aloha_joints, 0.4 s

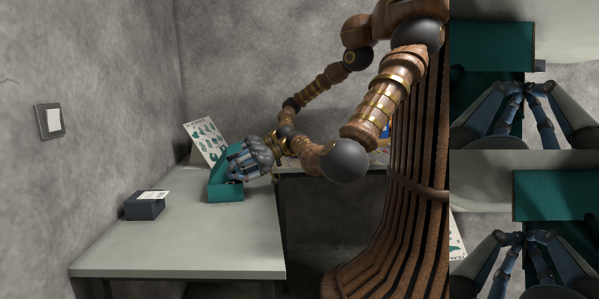R joints 52 63 -123 125 -20 -75 49, 683 -95 916, 92 11 -38, 18 72 67, 5, tips 0 -13 179, 14 1 179, 1 12 179, -13 -1 178. L joints 48 54 -120 124 -24 -94 47, 659 98 916, 92 12 -36, -35 66 -67, 2, tips 0 12 178, 11 0 178, 1 -10 178, -11 1 178. Torso joints 355. Base. Camera 531 1135 1236, 13 -97 -21, -99 -12 -8
[0.831, 0.937, -2.093, 2.165, -0.426, -1.637, 0.825, 0.01, 0.000, 0.012, 0.178, 0.011, 0.000, 0.178, 0.001, -0.010, 0.178, -0.011, 0.001, 0.178, 0.906, 1.103, -2.149, 2.176, -0.355, -1.307, 0.856, 0.03, 0.000, -0.013, 0.179, 0.014, 0.001, 0.179, 0.001, 0.012, 0.179, -0.013, -0.001, 0.178, 0.355, 0.000, 0.000, 0.000]

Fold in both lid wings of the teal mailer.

[0.830, 0.937, -2.088, 2.166, -0.417, -1.637, 0.821, 0.00, 0.001, -0.011, 0.162, -0.023, 0.003, 0.152, 0.000, 0.023, 0.152, 0.020, -0.004, 0.155, 0.905, 1.105, -2.146, 2.174, -0.346, -1.304, 0.853, 0.14, 0.000, -0.025, 0.178, 0.026, 0.000, 0.178, 0.000, 0.025, 0.178, -0.025, 0.000, 0.178, 0.354, 0.000, 0.000, 0.000]
